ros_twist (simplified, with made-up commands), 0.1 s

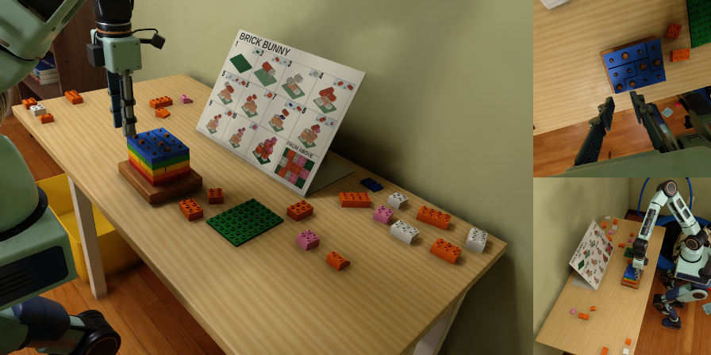R 330 239 143, -1 1 -100, -3 -100 -1, 37. Base. Camera -1 -557 539, 59 61 -53, 75 -66 7

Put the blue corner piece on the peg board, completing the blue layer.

twist: {linear: {x: 0.000, y: 0.000, z: 0.216}, angular: {x: 0.00, y: 0.00, z: 0.00}}
gripper: {position: 0.037}
cmd_vel: {linear: {x: 0.000, y: 0.000}, angular: {z: 0.00}}
